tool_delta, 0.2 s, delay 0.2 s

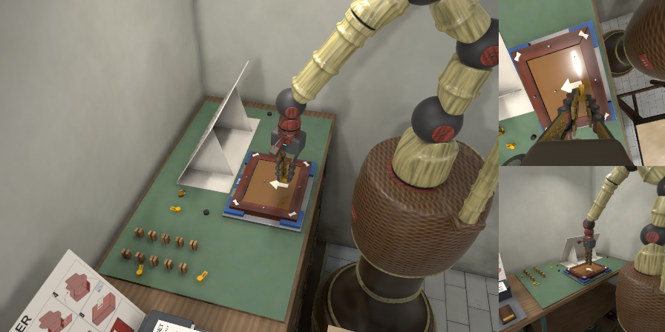R 88 916 913, -1 100 3, 86 3 -51, 14. Base. Camera 1035, -2 69 72, 100 3 0

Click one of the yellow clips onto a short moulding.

R412478505497498474486
